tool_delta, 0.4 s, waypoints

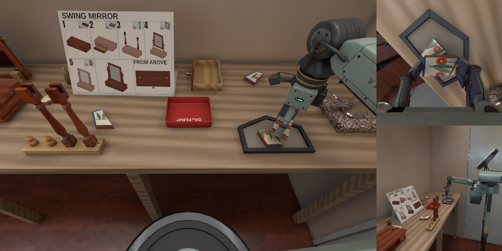R 282 395 356, -1 100 0, 56 0 83, 74. Base. Head 0 49. Camera 475, 0 75 66, 100 0 0

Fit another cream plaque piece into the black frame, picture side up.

R476511523500499459491
